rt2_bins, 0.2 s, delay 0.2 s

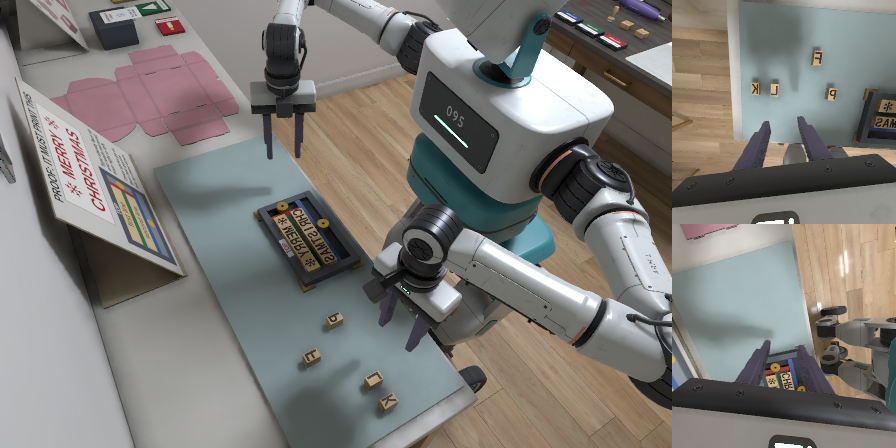R 375 -251 925, 1 1 -100, -95 32 -1, 50. L 375 233 911, 0 0 -100, 27 -96 0, 51. Base. Camera 692 503 1626, -35 -56 -75, -88 47 7

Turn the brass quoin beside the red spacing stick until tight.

0 128 128 128 128 128 128 155 128 128 128 128 128 128 154 128 128 128
